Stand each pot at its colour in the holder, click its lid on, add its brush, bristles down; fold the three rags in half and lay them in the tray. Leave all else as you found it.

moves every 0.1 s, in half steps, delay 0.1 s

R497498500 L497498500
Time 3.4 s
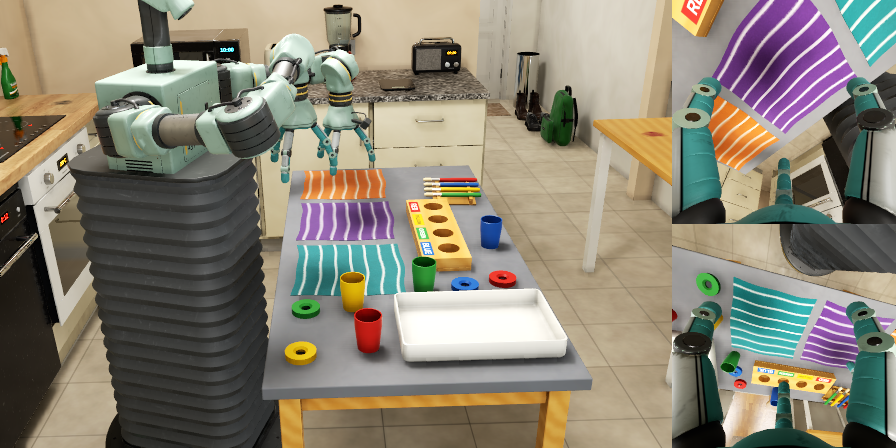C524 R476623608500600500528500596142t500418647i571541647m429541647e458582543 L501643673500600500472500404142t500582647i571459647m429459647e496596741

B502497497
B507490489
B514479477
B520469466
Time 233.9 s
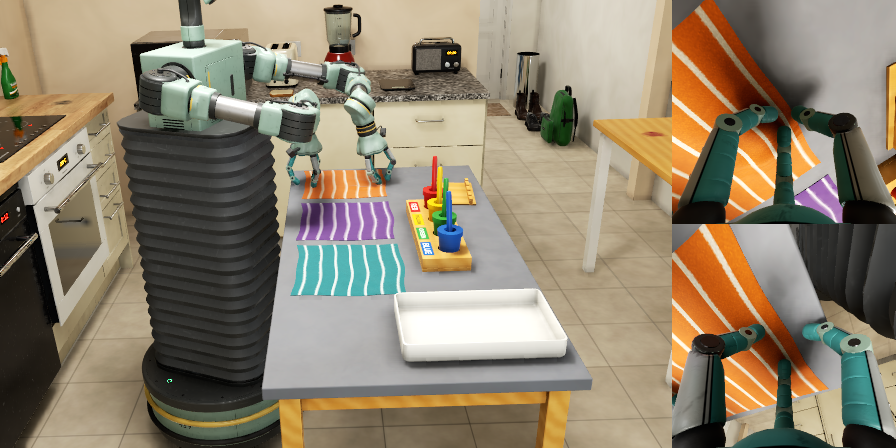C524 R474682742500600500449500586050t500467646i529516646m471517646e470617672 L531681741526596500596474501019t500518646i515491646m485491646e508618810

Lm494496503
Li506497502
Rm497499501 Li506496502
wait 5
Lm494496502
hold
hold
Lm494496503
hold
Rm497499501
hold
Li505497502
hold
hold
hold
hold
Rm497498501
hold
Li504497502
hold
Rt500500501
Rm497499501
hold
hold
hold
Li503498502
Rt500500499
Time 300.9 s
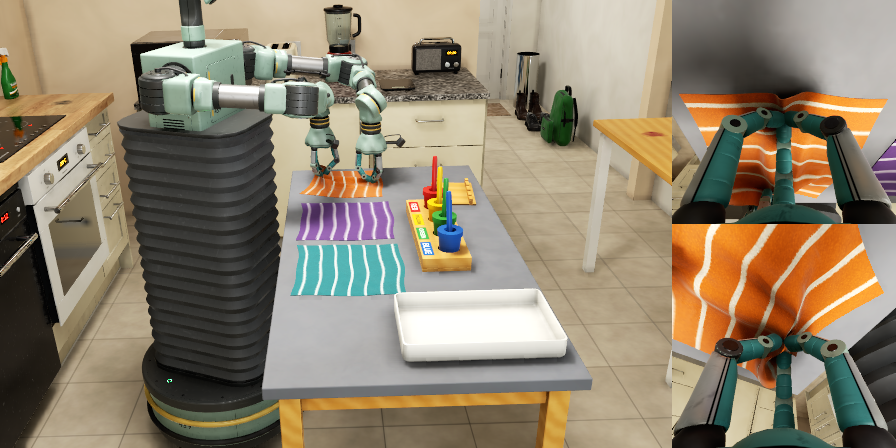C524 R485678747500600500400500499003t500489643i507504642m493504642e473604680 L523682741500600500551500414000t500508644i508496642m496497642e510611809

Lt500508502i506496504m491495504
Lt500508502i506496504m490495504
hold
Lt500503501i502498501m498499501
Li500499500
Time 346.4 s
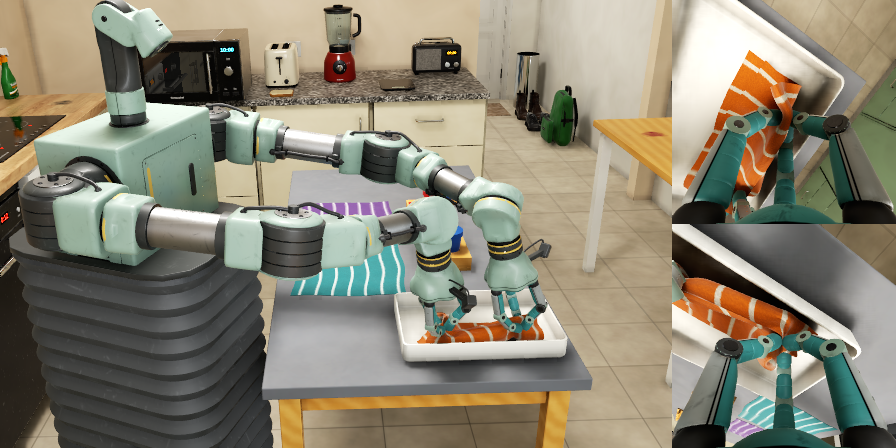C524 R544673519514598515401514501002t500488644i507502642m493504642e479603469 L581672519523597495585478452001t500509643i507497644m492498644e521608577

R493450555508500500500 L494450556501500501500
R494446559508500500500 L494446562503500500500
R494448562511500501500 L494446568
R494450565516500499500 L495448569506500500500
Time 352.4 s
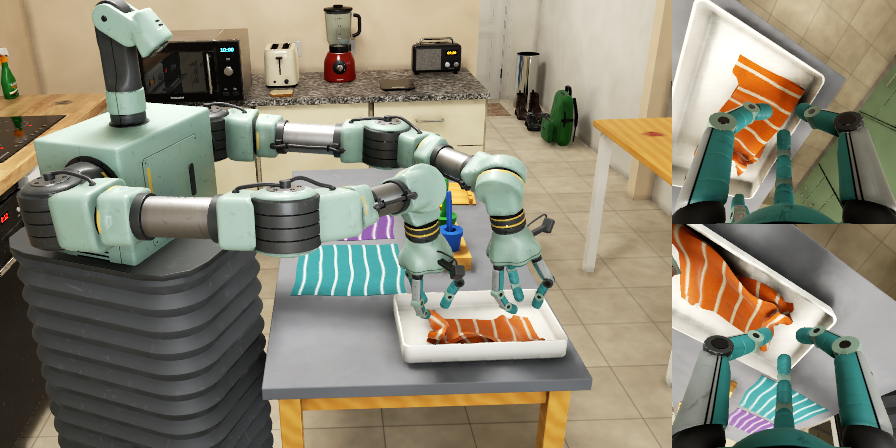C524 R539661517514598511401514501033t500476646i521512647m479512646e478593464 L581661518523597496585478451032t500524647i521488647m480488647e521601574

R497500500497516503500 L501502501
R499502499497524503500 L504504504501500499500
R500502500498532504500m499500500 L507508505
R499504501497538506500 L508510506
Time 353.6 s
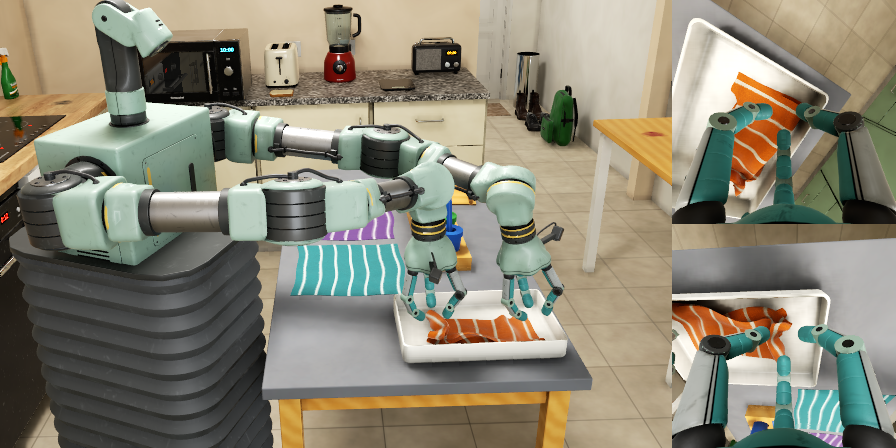C524 R540664518506600498419506558038t500473647i524513647m477513646e481595476 L587667521523597499585479451032t500524647i521488647m480488647e520604568

R500516500495544507500 L503518503
R499524501496542504500 L501520504
R497530500496540504500 L497520503
R497528500496534501500 L496518501
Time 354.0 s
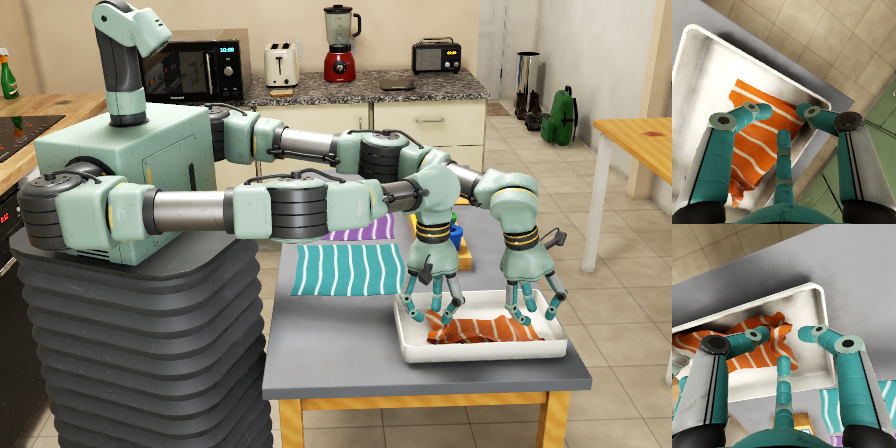C524 R540667518502600495436505577038t500473647i524513647m477513646e481598481 L589670521524597500585479451032t500524647i521488647m480488647e519607566

R497520500496526501500 L494512500
R497512500497518500500 L494506500
hold
R494500497500504500500 L493498501
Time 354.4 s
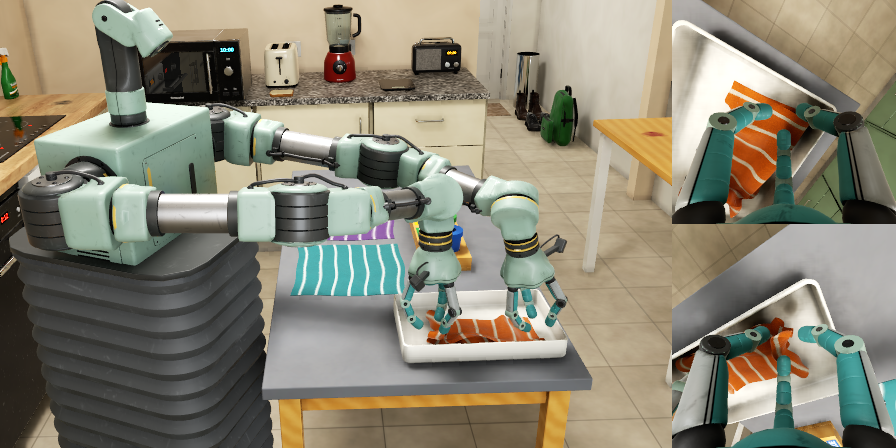C524 R541671518500600493448506585038t500473647i524513647m477513646e481600484 L589673521524597500585479451032t500524647i521488647m480488647e519608565

hold
hold
hold
hold
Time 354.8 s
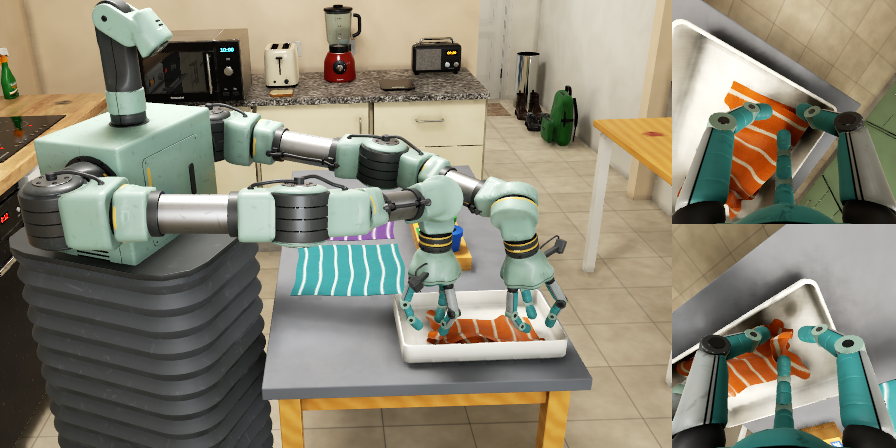C524 R540671518500600493449506586038t500473647i524513647m477513646e481600484 L589673521524597500585479451032t500524647i521488647m480488647e519608565

hold
L491496502
R493496498 L490496501
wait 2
L493496501
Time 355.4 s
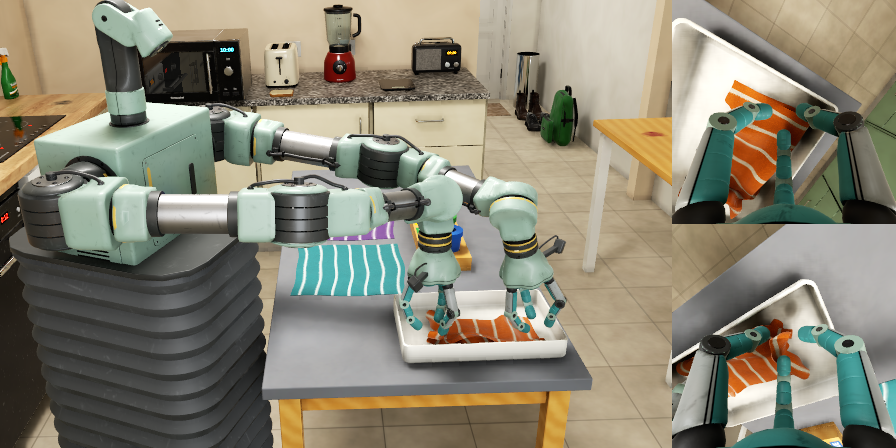C524 R540671518500600493449506586038t500473647i524513647m477513646e481600484 L588673521524597500585479451032t500524647i521488647m480488647e519608566

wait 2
R496506498 L493504501
R496514498 L493510501
R494524500 L494520500
R496528498 L494522500
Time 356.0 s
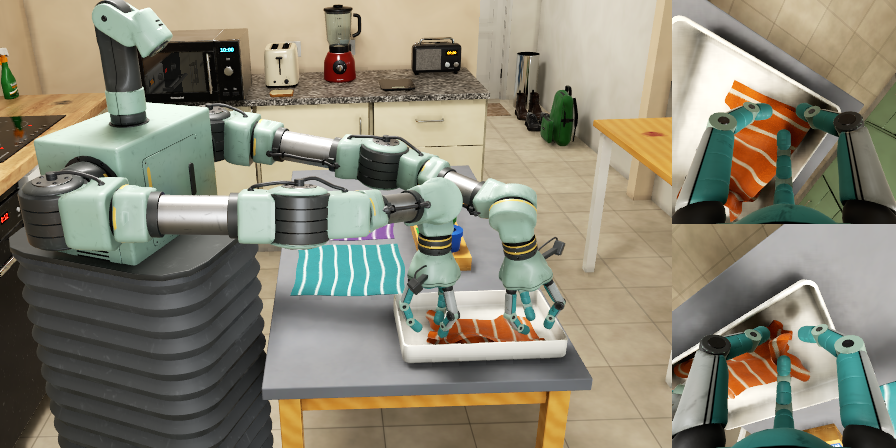C524 R540673518500600493449506586038t500473647i524513647m477513646e481601484 L588675522524597500585479451032t500524647i521488647m480488647e519609566

R496528498 L494522500
R496526498 L493518501
L493512501
R494506500
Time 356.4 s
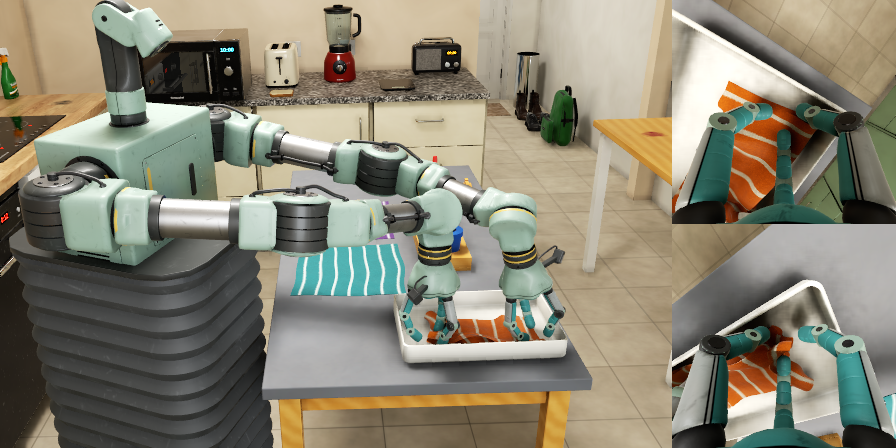C524 R540678518500600493449506586038t500473647i524513647m477513646e481605485 L588679521524597500585479451032t500524647i521488647m480488647e518611564

hold
Lm499500500
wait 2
Rt500503499i496498499m504498499 Lm499499501
Rt500512496i485492494m514492494
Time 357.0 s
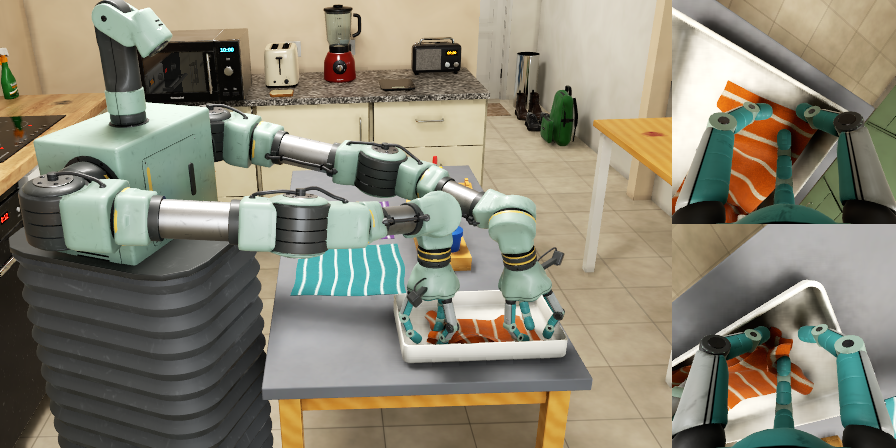C524 R540679518500600493449506586038t500473646i523513647m477513646e481605485 L588679521524597500585479451031t500524647i521488647m480489646e518612564

Rt500505499i494497498m506497498
Rt500512496i485491493m515492493 Lm498498501
Rt500498501i502501502m498501502
Rt500505498i493496498m506496498
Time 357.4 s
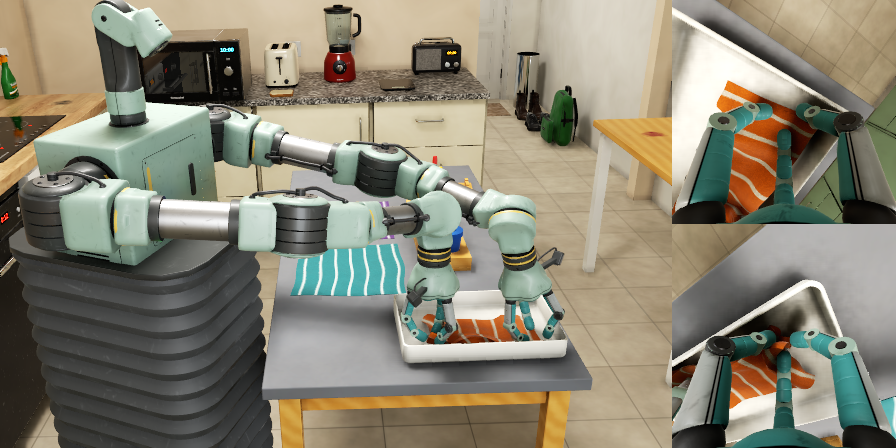C524 R540679518500600493449506586011t500484643i510506642m490506641e481605485 L588679521524597500585479451031t500524647i521488647m480489646e518612564

Rt500513494i485491491m515491491
Rt500520490i477487484m522487484 Lm498498501
Rt500519489i477487481m523487482
Rt500517490i480490484m522487483
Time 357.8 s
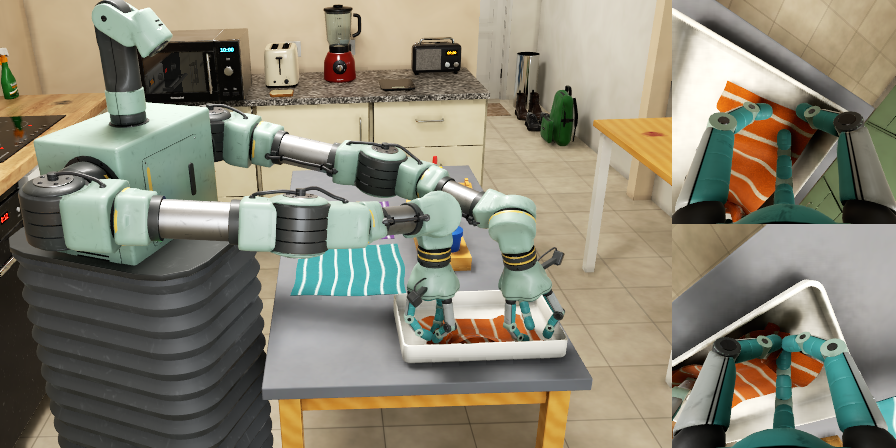C524 R540678518500600493449506586000t500490641i504500639m493505640e481605485 L588679521524597500585479451032t500524647i521488647m480489646e518612564

Rt500514492i485494490m517488488 Lm498497501
Rt500515492i483493488m517488487
Rt500519489i479491484m520486483 Lm497497501
Rt500518490i481492486m518486485
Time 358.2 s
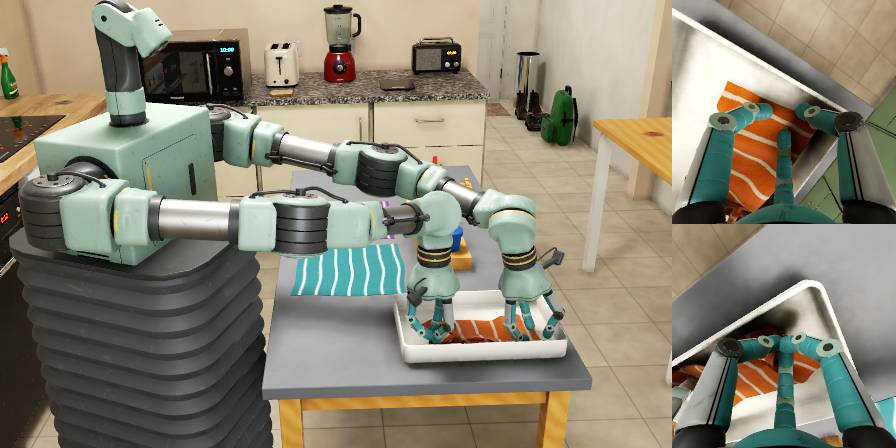C524 R540679518500600493449506586000t500491643i504499640m497505641e481605485 L588679521524597500585479451032t500524647i521488647m480488646e518612564

Rt500497504i507508507m492501506
Rt500503499i498502501m501496500
Rt500497501i506507505m493501503
Rt500500501i503503504m498500502
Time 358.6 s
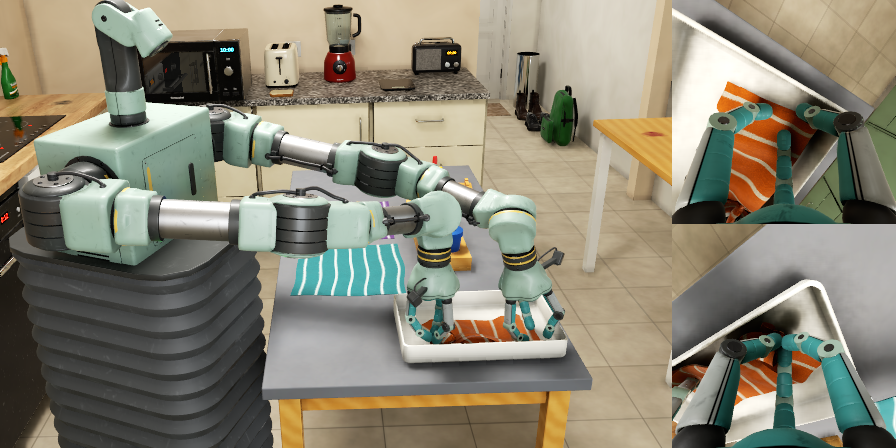C524 R540679518500600493449506586001t500490645i507502643m493505644e481605485 L588679521524597500585479451032t500524647i521488647m479488646e518612564

Rt500505498i496499498m505497497
Rt500501501i500501501m500500501
Rt500507497i490495495m509495495
Rt500515491i479488486m519489486
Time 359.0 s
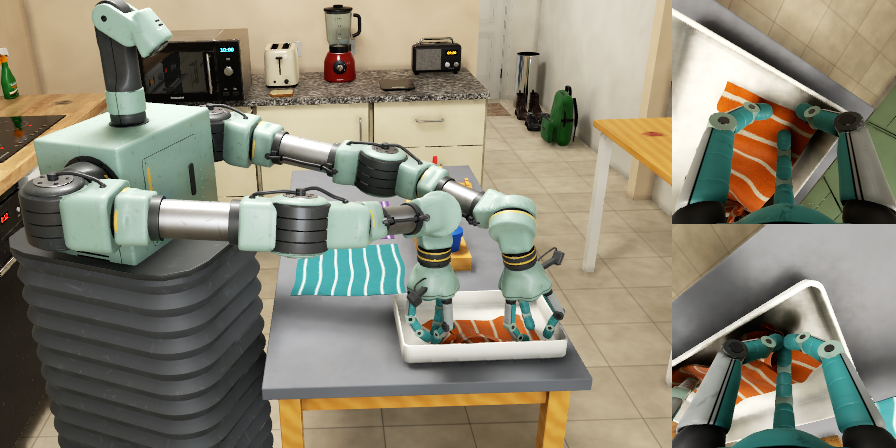C524 R540678518500600493449506586000t500492645i507504645m493504645e481605485 L588679521524597500585479451032t500524647i521488647m479488646e518612564

Rt500520487i474485479m525485479
Rt500520486i474485477m526485478 Lm497497502
Rt500524483i470483472m529484473
Rt500525482i469483470m530483471
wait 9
R492490500
R489482499
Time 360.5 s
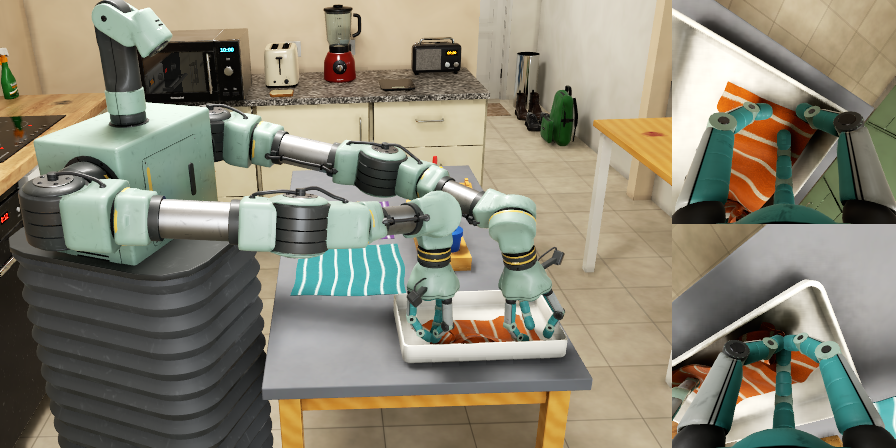C524 R540678518500600493449506586000t500494644i505502644m495502644e481605485 L588679521524597500585479451032t500524647i521488647m479488647e518612564

R484472501
R483468502
R480466502
R481468503t500498502i501501502m498502503
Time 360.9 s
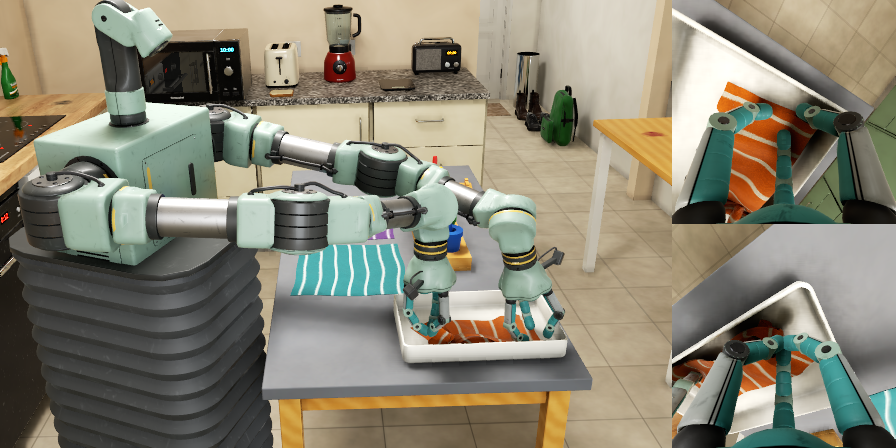C524 R538674519500600493449506586000t500494644i505502644m495502644e481601482 L588679521524597500585479451032t500524647i521488647m479488647e518612564

R483470502t500500502i499500502m500501503
R486472502t500501502m501500502e498496491
Rt500504500m504498500e500500494 Lm497498501
R492490500t500508496i489494494m510494494
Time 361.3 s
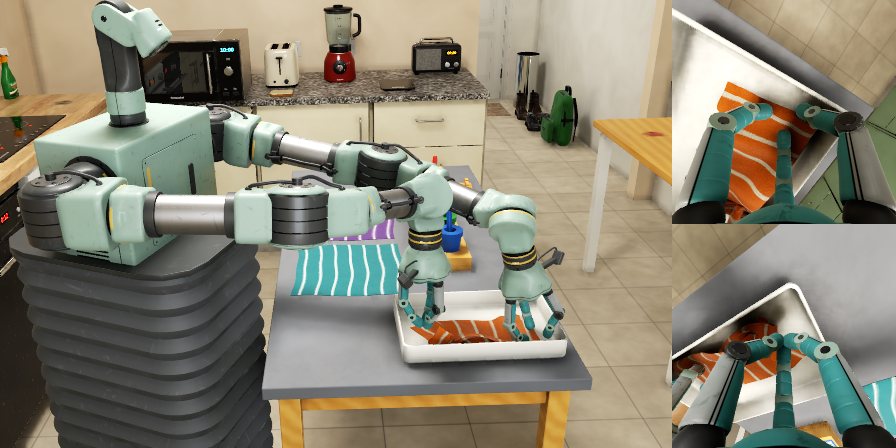C524 R536670519500600493449506586000t500492647i507504647m493504647e481599480 L588679521524597500585479451032t500524647i521488647m479488647e518612564

Rt500518489i477487483m523487483
Rt500512493i485491490m515492490
Rt500504498i494497497m506497497
Rt500503498i495497497m504497497 L493496501
Rt500503498i495497497m504497497
hold
Ri495497497 Lm497498501
hold
Rt500503499i496498498m504498498
R496494501t500494500i505503500m495503500
R496490501t500481500i517510500m483510500
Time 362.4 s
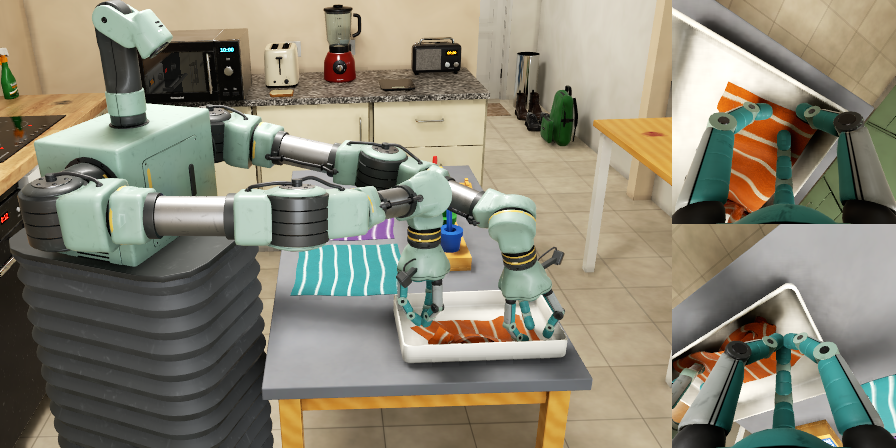C524 R536669519500600493449506586000t500491647i507503647m493503647e481599479 L588679521524597500585479451033t500524647i521488647m479488647e518612564

R496488504t500476500i523513500m477513500
R496488504t500481500i519511500
R496488504
R494488503m496503500
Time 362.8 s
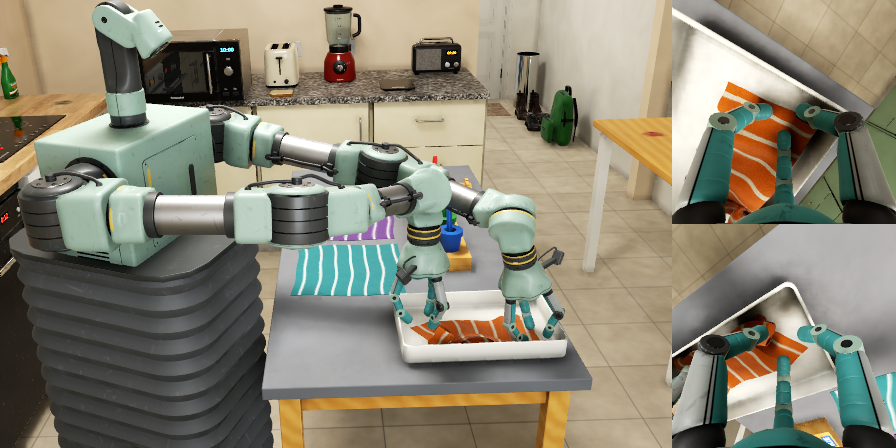C524 R535668520500600493449506586048t500467647i528515647m472515647e481598480 L588679521524597500585479451033t500524647i521488647m479488647e518612564

R494488503i501501500m499501500 Lm498499501
R494488503
R496488504
R496490504 Lm499499501
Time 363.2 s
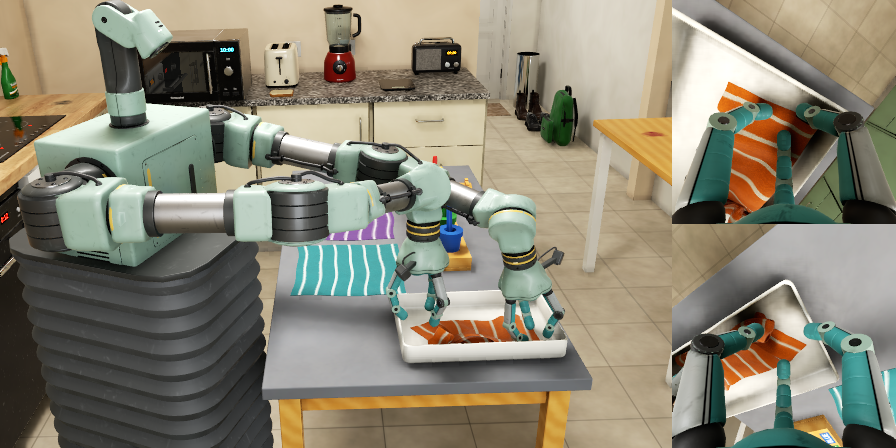C524 R535666521500600493449506586053t500466647i530517647m470517647e481597480 L588679521524597500585479451033t500524647i521488647m478488647e518612564

Rt500501500
hold
R496496498501500499500
Lm499499500
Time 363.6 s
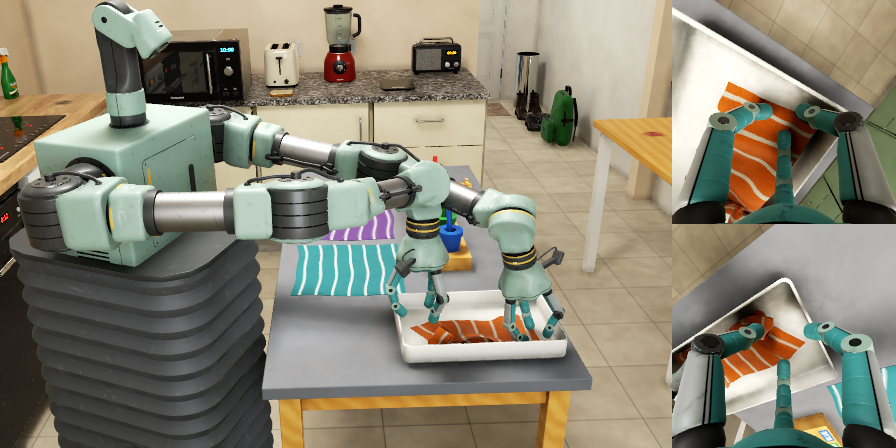C524 R535666521500600493449506586052t500466647i530517647m470517647e481596480 L588679521524597500585479451032t500524647i521488647m479488647e518612564

hold
hold
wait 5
R503506497501500499500t500505500i495498500m505498500
R510514496502500496500t500509498i489494497m510495497 Lm500499501
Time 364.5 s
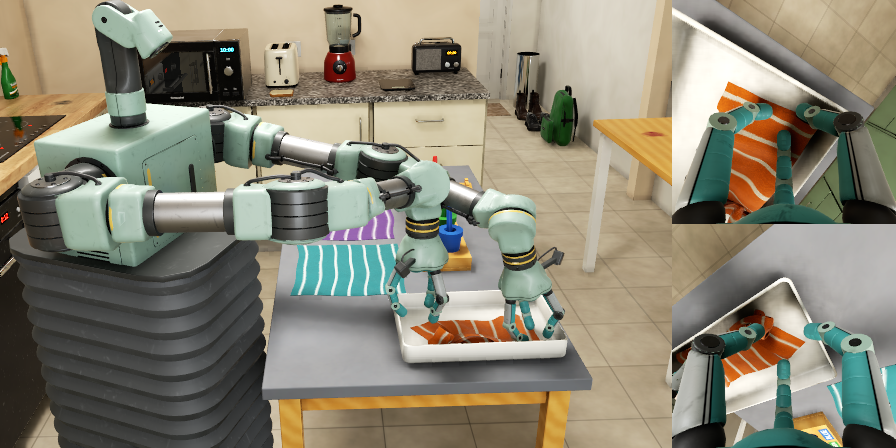C524 R535666521500600493449506586052t500467647i530517647m470517647e481596480 L588679521524597500585479451032t500524647i521488647m479488647e518612564

R520526495503500492500t500503500i497499500m503499500
R524534494506500489500t500508498i491495497m509495497
R522536494505500490500t500498501i502501501m498501501
R514536495505500493500
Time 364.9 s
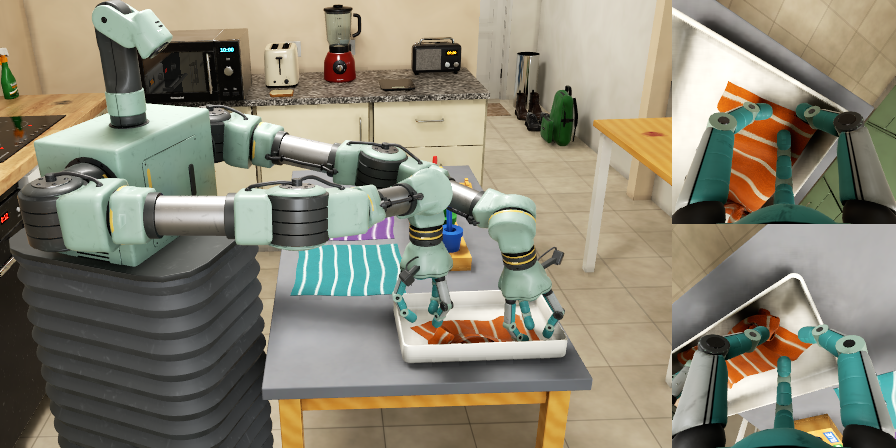C524 R539670521505600496449506586033t500475646i521512645m479512645e481601480 L588679521524597500585479451032t500524647i521488647m479488647e518612564

R507534496
R503534497m498501501 Lm499500500
R501532499
R499526499
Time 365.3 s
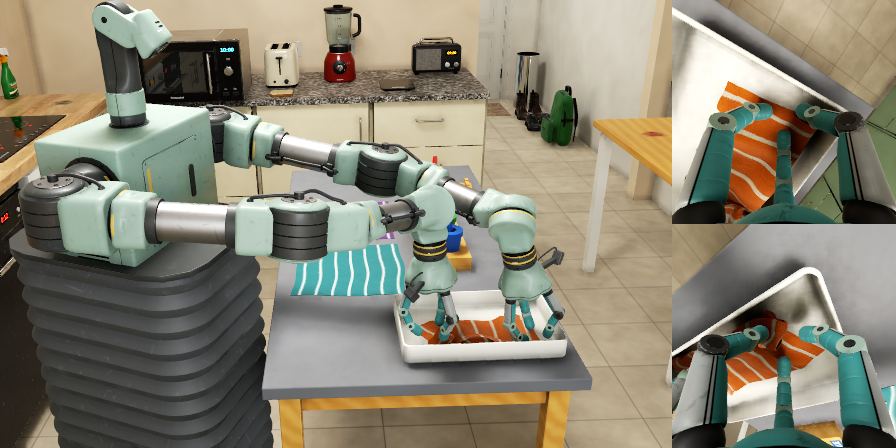C524 R541677520507600497449506586041t500471647i524514646m475515646e481605481 L588679521524597500585479451032t500524647i521488647m479488647e518612564

R496518498
R497506497
hold
hold
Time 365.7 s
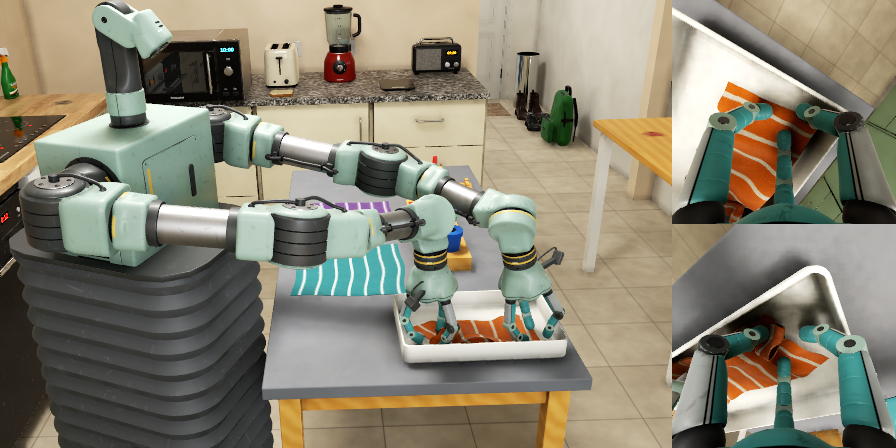C524 R541680520507600497449506586042t500471647i524514646m475515647e481607481 L588679521524597500585479451032t500524647i521488647m479488647e518612564

hold
Lm500499500
Rt500502500i498499500m503498500
Rt500511496i488493495m513492495
Rt500521491i476486487m525486487
Rt500523489i473484483m527484483
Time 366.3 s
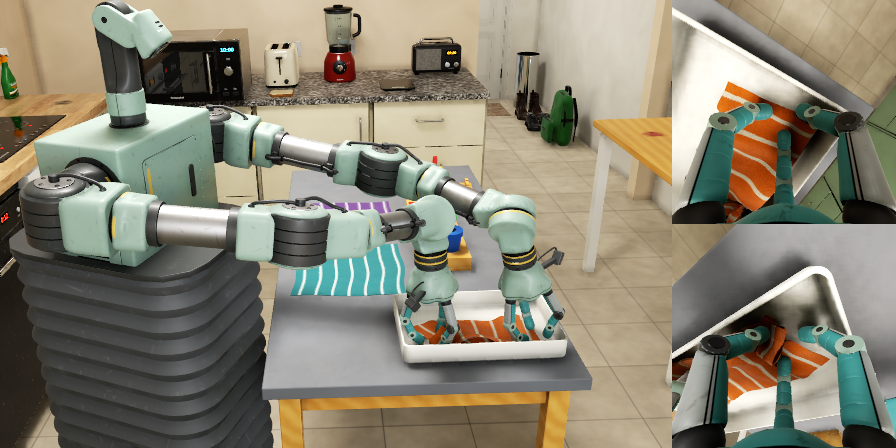C524 R541680520507600497449506586025t500478645i517510644m483510644e481607481 L588679521524597500585479451032t500524647i521488647m479488646e518612564

Rt500513495i484491492m515491492
Rt500504500i496498500m504498500
Rt500503501i497499501m503498501
Rt500503500i498499501m502499501
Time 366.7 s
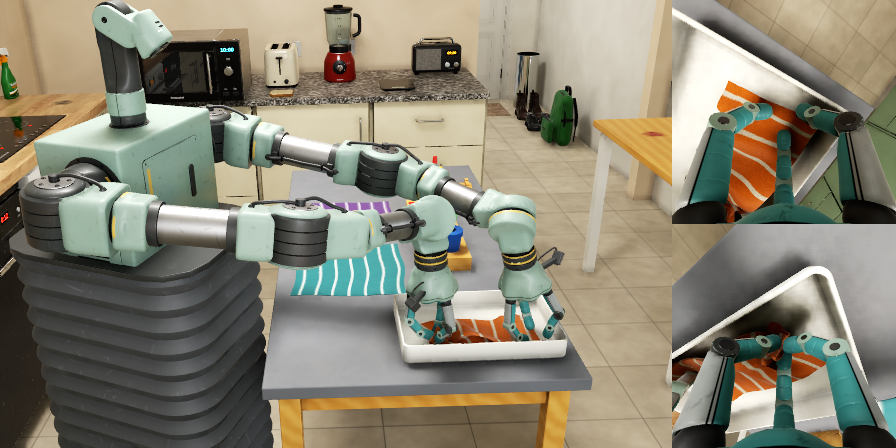C524 R541680520507600497449506586002t500488643i506503639m494504640e481607481 L588679521524597500585479451032t500524647i521488647m479488646e518612564

Rt500504499i498499502m502499501
Rt500502499i501501502m499500501
Rt500497501i506504504m494503503
Rt500493502i510505504m491505504
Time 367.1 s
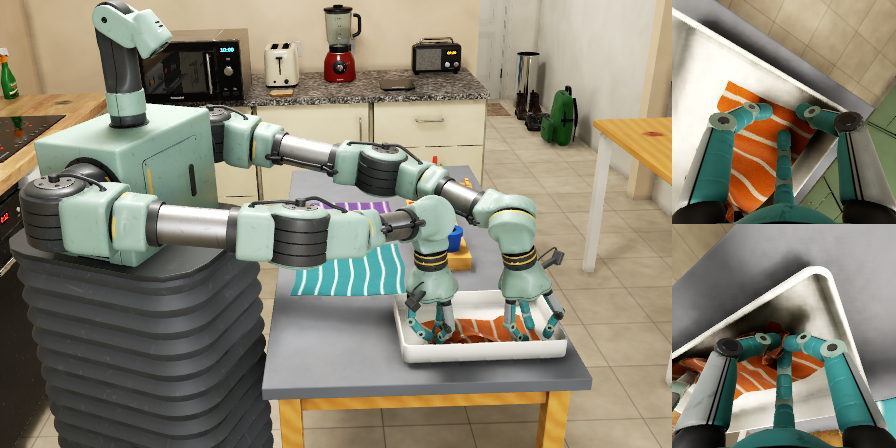C524 R541680520507600497449506586003t500488644i507504642m493505642e481607481 L588679521524597500585479451032t500524647i521488647m479488646e518612564

Rt500493503i509505504m491505504
Ri505503502
Ri501501501m498501501
Rt500508497i489494495m510494495 Lm499500501
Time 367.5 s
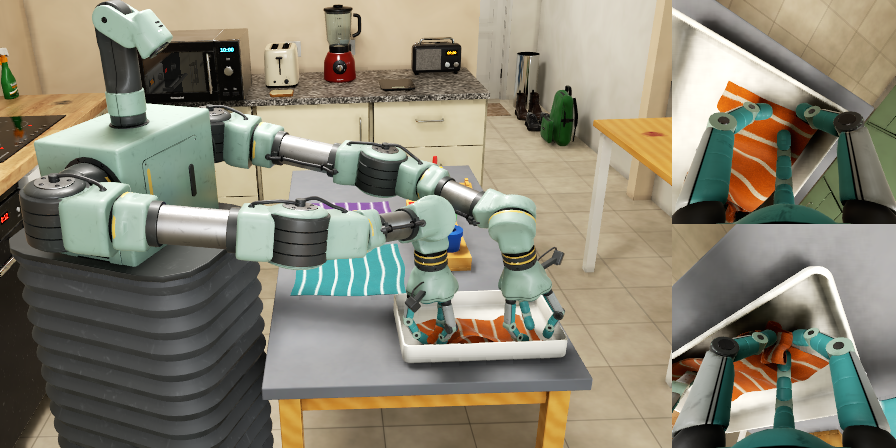C524 R541680520507600497449506586022t500481647i516509646m484510646e481607481 L588679521524597500585479451032t500524647i521488647m479488646e518612564

R496496498t500516492i479488488m521488488
Rt500521489i475486483m525485483
Rt500517490i480488484m521488485
R496496498t500520488i477487481m524487481
